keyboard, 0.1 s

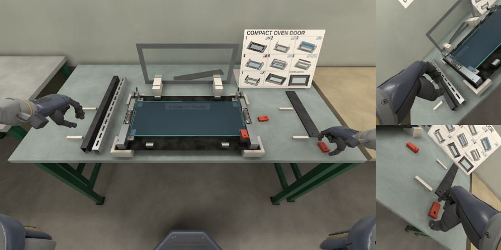R 587 611 377, 0 100 0, -11 0 99, 39, tips 15 9 124, 15 83 125, 7 43 74, -10 40 66, -21 39 60. L -372 424 361, 5 98 17, -25 18 -95, 17, tips 15 -31 125, 23 -63 125, 6 -63 126, -10 -40 66, -21 -40 59. Base. Head 0 51. Camera 1455, 0 78 62, 100 0 0

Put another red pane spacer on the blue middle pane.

R> f4 x6 thumb 0 2 0 index 0 -3 0 L> x1
